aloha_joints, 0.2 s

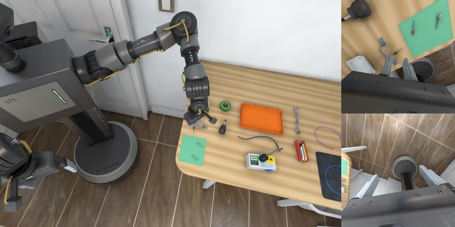R joints 153 -11 -132 90 -27 61 -157, 456 37 320, 0 0 -100, 0 -100 0, 110. L joints -17 109 1 109 -66 10 -53, 369 589 70, 4 1 -100, 21 -98 -1, 28. Torso joints 687. Camera 692 318 893, -45 19 -87, 40 92 0
[-0.295, 1.907, 0.014, 1.908, -1.159, 0.178, -0.926, 0.25, 2.671, -0.193, -2.309, 1.572, -0.474, 1.063, -2.735, 1.00, 0.687]

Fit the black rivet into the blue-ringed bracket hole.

[-0.406, 1.959, 0.040, 1.865, -1.095, 0.227, -1.220, 0.25, 2.671, -0.194, -2.308, 1.571, -0.475, 1.065, -2.734, 1.00, 0.687]
